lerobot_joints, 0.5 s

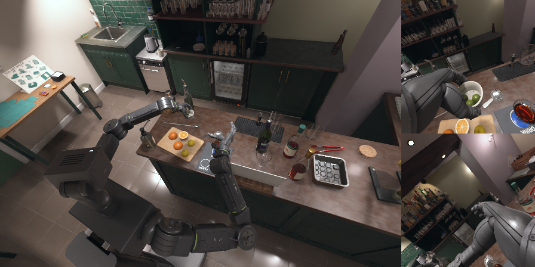R joints 38 49 -20 126 29 -53 122, 574 -181 442, 59 80 -10, 81 -59 0, 81, tips 13 -23 96, 17 101 97, 3 102 98, -11 102 95, -23 96 79. L joints 88 28 -75 77 61 -68 73, 682 75 327, 9 -39 -91, -97 -24 0, 46, tips 13 -10 105, 20 -69 105, 5 -69 106, -9 -36 47, -18 -35 43. Torso joints 924. Base. Camera 63 -435 1141, 50 36 -79, 47 -87 -10
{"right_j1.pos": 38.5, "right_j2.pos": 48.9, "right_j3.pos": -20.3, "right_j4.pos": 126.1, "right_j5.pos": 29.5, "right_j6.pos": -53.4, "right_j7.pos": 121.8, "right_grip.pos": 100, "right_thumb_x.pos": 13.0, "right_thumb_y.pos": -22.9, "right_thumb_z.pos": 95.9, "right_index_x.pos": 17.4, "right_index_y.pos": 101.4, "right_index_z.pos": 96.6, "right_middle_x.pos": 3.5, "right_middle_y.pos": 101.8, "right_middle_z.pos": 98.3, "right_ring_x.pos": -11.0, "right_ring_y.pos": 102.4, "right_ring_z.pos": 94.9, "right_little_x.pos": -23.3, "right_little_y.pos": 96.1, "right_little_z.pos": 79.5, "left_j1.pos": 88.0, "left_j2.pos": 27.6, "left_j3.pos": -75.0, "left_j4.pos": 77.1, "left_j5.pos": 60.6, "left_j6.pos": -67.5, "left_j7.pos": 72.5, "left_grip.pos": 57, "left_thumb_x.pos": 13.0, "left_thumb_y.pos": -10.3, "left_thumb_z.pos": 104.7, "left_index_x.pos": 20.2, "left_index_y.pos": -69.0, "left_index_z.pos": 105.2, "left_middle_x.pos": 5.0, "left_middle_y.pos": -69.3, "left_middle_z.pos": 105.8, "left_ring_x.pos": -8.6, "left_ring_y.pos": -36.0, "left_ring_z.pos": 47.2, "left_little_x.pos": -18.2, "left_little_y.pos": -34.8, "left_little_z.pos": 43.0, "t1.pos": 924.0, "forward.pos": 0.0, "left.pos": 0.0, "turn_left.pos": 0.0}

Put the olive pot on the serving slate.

{"right_j1.pos": 38.4, "right_j2.pos": 48.9, "right_j3.pos": -20.3, "right_j4.pos": 126.2, "right_j5.pos": 29.4, "right_j6.pos": -53.4, "right_j7.pos": 121.8, "right_grip.pos": 100, "right_thumb_x.pos": 12.6, "right_thumb_y.pos": -23.7, "right_thumb_z.pos": 96.0, "right_index_x.pos": 17.3, "right_index_y.pos": 102.0, "right_index_z.pos": 96.3, "right_middle_x.pos": 3.4, "right_middle_y.pos": 102.5, "right_middle_z.pos": 97.8, "right_ring_x.pos": -11.0, "right_ring_y.pos": 101.8, "right_ring_z.pos": 95.1, "right_little_x.pos": -24.1, "right_little_y.pos": 98.5, "right_little_z.pos": 76.4, "left_j1.pos": 75.9, "left_j2.pos": 25.1, "left_j3.pos": -82.3, "left_j4.pos": 85.8, "left_j5.pos": 45.9, "left_j6.pos": -59.8, "left_j7.pos": 86.4, "left_grip.pos": 39, "left_thumb_x.pos": 14.5, "left_thumb_y.pos": -23.2, "left_thumb_z.pos": 102.8, "left_index_x.pos": 19.7, "left_index_y.pos": -62.1, "left_index_z.pos": 104.6, "left_middle_x.pos": 4.9, "left_middle_y.pos": -63.9, "left_middle_z.pos": 105.2, "left_ring_x.pos": -8.7, "left_ring_y.pos": -36.2, "left_ring_z.pos": 47.1, "left_little_x.pos": -17.9, "left_little_y.pos": -34.9, "left_little_z.pos": 42.9, "t1.pos": 924.1, "forward.pos": 0.0, "left.pos": 0.1, "turn_left.pos": 0.0}
